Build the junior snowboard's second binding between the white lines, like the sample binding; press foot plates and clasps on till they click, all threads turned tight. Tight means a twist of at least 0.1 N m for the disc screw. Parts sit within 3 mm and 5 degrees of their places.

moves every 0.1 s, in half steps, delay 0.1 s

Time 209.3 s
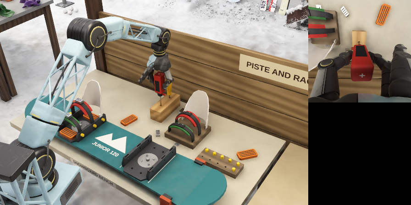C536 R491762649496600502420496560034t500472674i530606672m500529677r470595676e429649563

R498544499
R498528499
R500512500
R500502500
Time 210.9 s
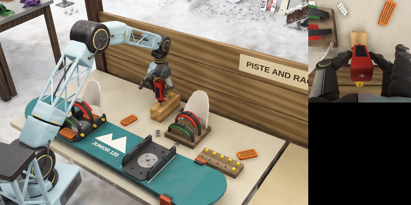C536 R491772649497600502420496560046t500466675i530609670m500535678r470598675e431652566

hold
Ri500505496r500509492
R500494500i500506494r500506495
R500484500i500506494
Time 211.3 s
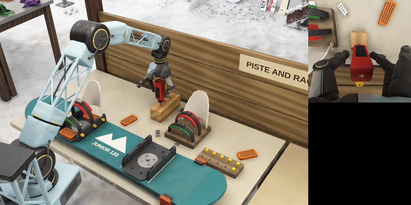C536 R491772649497600502420496560060t500457676i530618663m500541678r470620661e431652566

R500466500
R500446500
R500430500i500505496
R500424500
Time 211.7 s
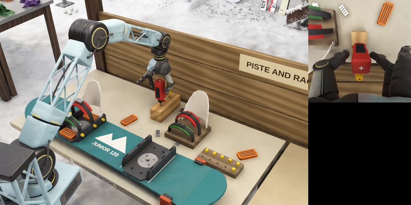C536 R491766649497600502420496560060t500457676i530619662m500541678r470625657e430650564

R500430500
R500446500i500504496
R500464500
R500482500
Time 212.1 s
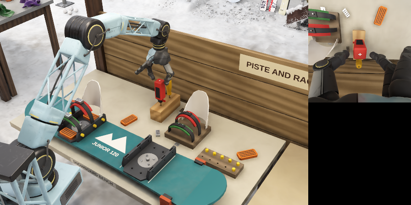C536 R491753649497600502420496560060t500457676i530622659m500541678r470625657e428645561

R500494500i500504496
R500498500
hold
hold
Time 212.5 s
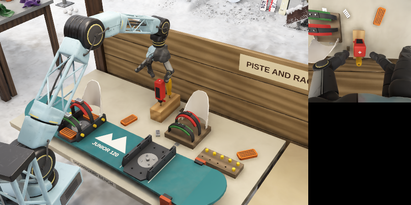C536 R491749649496600502420496560060t500457676i530621660m500541678r470625657e427645560

hold
Rt500497501i500503497m500502501r500498501
Rt500485505i500495504m500514504r500491508
Rt500467505i500483512m500526504r500479515
Rt500457500i500474515m500541500r500471518
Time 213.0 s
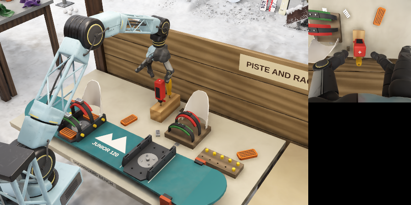C536 R491749649497600502420496560075t500450678i530617663m500548680r470621661e427645560

Ri500481511m500538497r500477514
Rm500525496
R500500500t500487496i500494502r500494502
Rm500503499
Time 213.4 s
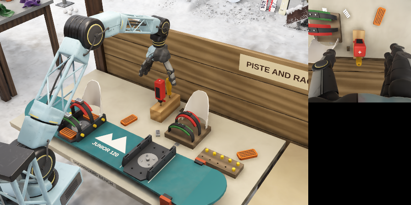C536 R491749649497600502420496560152t500413678i530595677m500589679r470595677e427645560

Rt500495499
R496500499t500502499i500495500m500497500r500495500
R488500499498502499500t500507500i500493500m500493500r500493500
R475502496498504499500t500510500i500490500m500490500r500490500
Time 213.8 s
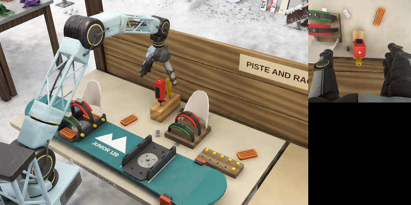C536 R491749649496600502420496560152t500409677i530588679m500588678r470588679e427645560

R459504494498506499500t500510499i500490499m500490499r500490499
R446512491500506500500t500509499i500490499m500489499r500490499
R437520489500508500500t500508499i500490499m500489499r500490499
R435536490498508499500t500507500i500489500m500489500r500490500e459480501
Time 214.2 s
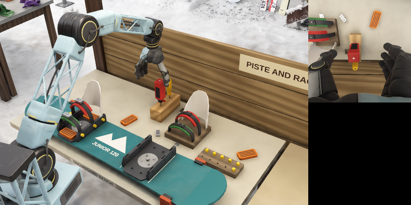C536 R482751648497600502422497563130t500421676i530575678m500574678r470575678e423641559

R437548489498508499500t500506500i500489500m500489500r500489500
R442558490498508499500t500507500i500489501m500489501r500488501
R446564491498508499500t500508499i500489500m500489500r500488500
R451568492498508499500t500509499i500488500m500489500r500488500
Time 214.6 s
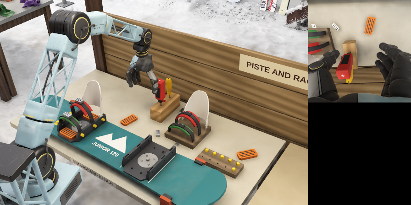C536 R470761646498600501426498568110t500428676i530562678m500562678r470562678e416638560

R448570492500506500500t500509500i500488500m500488500r500489500
R451570492501506498500t500509500i500489500m500488500r500489500
R449568491501506498500t500510500i500489500m500488500r500488500
R448568492498508499500t500511500i500489500m500490500r500489500
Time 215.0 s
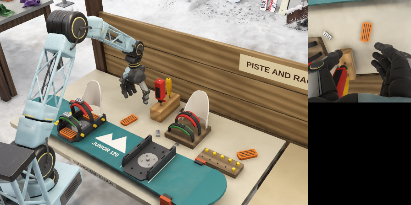C536 R461774644499600501429499571090t500437676i530550678m500550678r470551678e412639563

R449568494498508499500t500511500i500495500m500495500r500495500
R456562494500506500500t500510500i500495500m500496500r500496500
R464554495500504500500t500510500i500498500m500498500
R474544495500504500500t500501500i500499500m500499500r500499500
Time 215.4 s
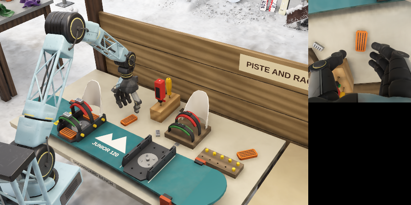C536 R450789643500600500433500574068t500449676i530541678m500541678r470541678e409642567

R482532497t500509499i500494499m500494499r500494499
R491518498t500501500i500499500m500499500r500499500
R497508498t500505500
R500504500t500506500i500498500m500499500r500498500
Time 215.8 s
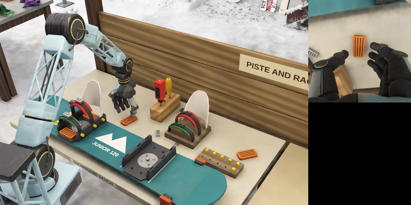C536 R447795642500600500434500575059t500455676i530538678m500537678r470538678e408644570

R500502500t500516497i500493499m500493499r500493499
Rt500502500i500501500m500501500r500501500
hold
Rm500505501
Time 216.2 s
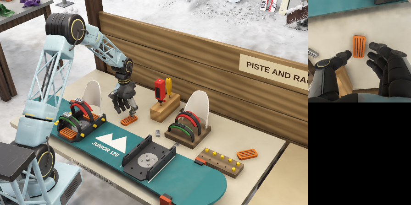C536 R447795642500600500434500575049t500463675i530536678m500535678r470536678e408645570

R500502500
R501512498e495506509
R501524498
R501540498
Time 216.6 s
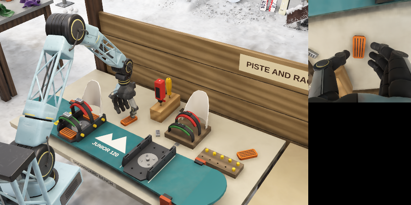C536 R447797642500600500434500575057t500459676i530539678m500539678r470539678e408645571

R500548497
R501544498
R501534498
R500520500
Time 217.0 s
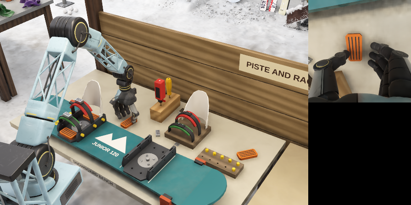C536 R447805641500600500434500575057t500459675i530539678m500539678r470539678e410650575

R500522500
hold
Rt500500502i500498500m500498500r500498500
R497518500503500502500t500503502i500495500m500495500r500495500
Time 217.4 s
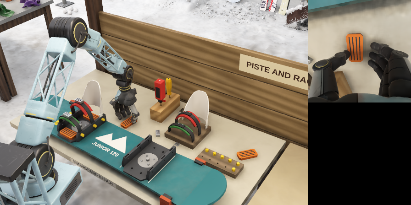C536 R447806641501600499435502576056t500460674i530539678m500539678r470539678e409651576

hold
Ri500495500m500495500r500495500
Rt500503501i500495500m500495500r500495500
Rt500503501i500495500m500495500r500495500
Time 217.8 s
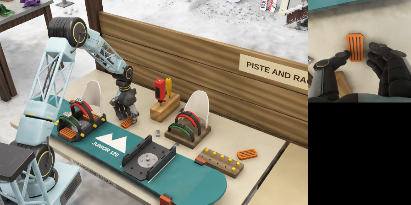C536 R447806641502600498435502576049t500461675i530534678m500534678r470534678e408651576

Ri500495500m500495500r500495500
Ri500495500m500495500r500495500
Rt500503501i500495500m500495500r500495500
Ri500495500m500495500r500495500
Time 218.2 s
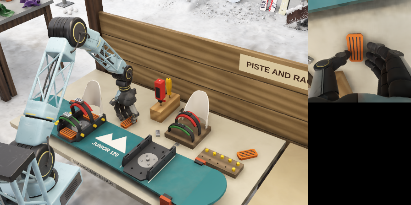C536 R447806641502600498435502576043t500462675i530528678m500528678r470528678e408651576

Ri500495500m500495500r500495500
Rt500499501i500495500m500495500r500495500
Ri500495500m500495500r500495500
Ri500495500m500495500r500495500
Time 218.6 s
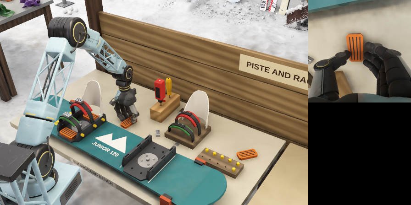C536 R447806641502600498435502576038t500461675i530522678m500522678r470522678e408651576

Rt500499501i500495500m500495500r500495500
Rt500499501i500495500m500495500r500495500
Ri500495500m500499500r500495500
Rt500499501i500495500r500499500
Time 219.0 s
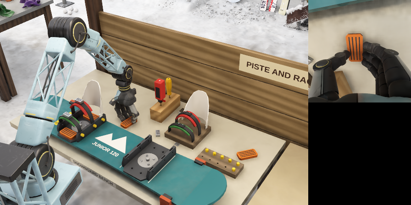C536 R447806641502600499435502576035t500460675i530517678m500518679r470517678e408651576

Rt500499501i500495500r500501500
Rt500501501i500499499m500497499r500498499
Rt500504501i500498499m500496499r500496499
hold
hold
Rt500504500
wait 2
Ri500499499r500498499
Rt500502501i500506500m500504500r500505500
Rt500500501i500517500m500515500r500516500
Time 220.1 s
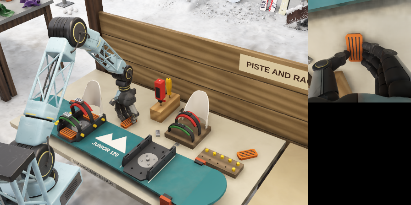C536 R447806641502600499435502576034t500460674i530515678m500517678r470516678e408651576

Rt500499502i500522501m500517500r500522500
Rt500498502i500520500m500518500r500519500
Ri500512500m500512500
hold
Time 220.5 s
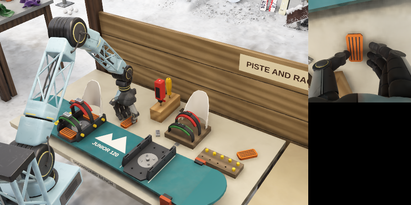C536 R447806641502600499435502576052t500460674i530536678m500535678r470537678e408651576

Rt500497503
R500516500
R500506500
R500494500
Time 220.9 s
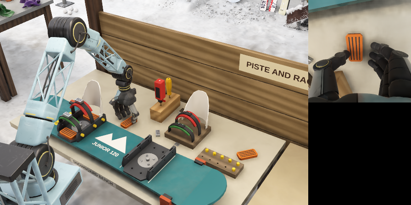C536 R447806641502600499435502576057t500459675i530539678m500540678r470540678e408651576

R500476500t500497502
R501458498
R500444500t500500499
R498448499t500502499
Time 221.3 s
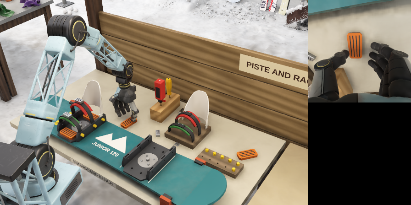C536 R447801641501600500435501576060t500456677i530539678m500540678r470540678e408648573

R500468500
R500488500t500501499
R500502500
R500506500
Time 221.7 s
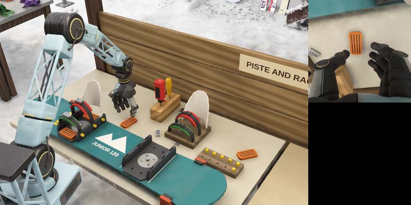C536 R447794641500600500435500576058t500458676i530539678m500540678r470540678e408644569

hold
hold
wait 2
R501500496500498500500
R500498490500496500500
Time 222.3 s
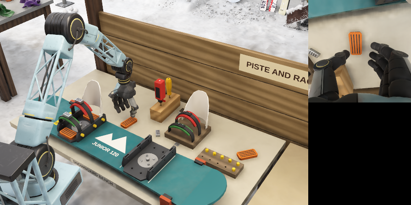C536 R447795641500600500434500576058t500458676i530539678m500540678r470540678e408644570

R501498483500494500500
R500496480500492500500
R500500480500492500500
R501502486500494500500
